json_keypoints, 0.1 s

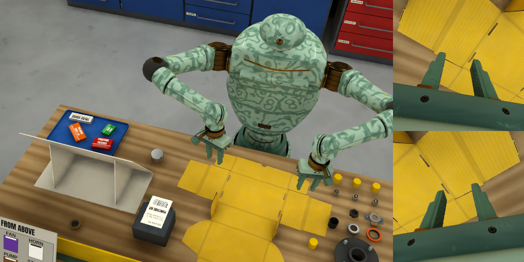R 486 -157 108, 13 8 -99, -46 -88 -13, 40. L 529 187 109, 10 -10 -99, 22 -97 12, 40. Base. Camera 1459 7 1359, -65 -16 -75, -25 97 1
{"right": {"points": [470.5, -166.0, 226.7, 499.7, -130.3, 111.9, 472.3, -183.3, 104.2]}, "left": {"points": [516.7, 198.4, 227.5, 535.3, 157.8, 112.1, 522.1, 216.1, 105.1]}, "base": [0.0, 0.0, 0.000]}

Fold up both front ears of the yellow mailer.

{"right": {"points": [423.9, -166.9, 224.1, 455.2, -131.7, 109.7, 426.9, -184.2, 101.7]}, "left": {"points": [472.6, 212.3, 224.7, 492.6, 171.2, 109.7, 478.4, 229.2, 102.3]}, "base": [-0.1, 0.1, 0.000]}
